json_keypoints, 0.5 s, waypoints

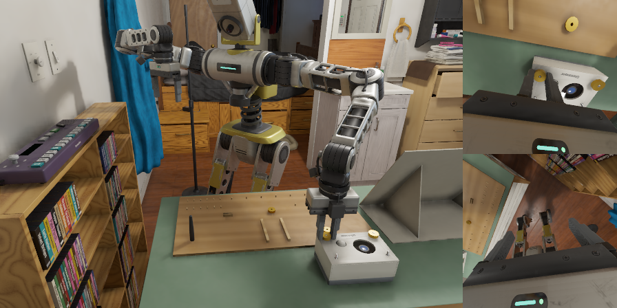R 320 -118 327, 0 0 -100, 0 -100 0, 110. L 391 547 83, 0 0 -100, -66 75 0, 23. Base. Camera 1013 748 569, -71 -58 -40, -63 78 0
{"right": {"points": [320.4, -118.3, 446.9, 320.4, -53.2, 326.9, 320.4, -183.2, 326.8]}, "left": {"points": [390.2, 546.9, 202.8, 376.6, 563.1, 82.8, 404.6, 530.8, 82.9]}, "base": [0.0, 0.0, 0.000]}

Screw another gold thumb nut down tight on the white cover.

{"right": {"points": [320.3, -118.4, 446.8, 320.3, -53.3, 326.8, 320.3, -183.3, 326.7]}, "left": {"points": [390.7, 546.9, 202.9, 380.0, 569.0, 82.9, 401.1, 525.1, 82.8]}}
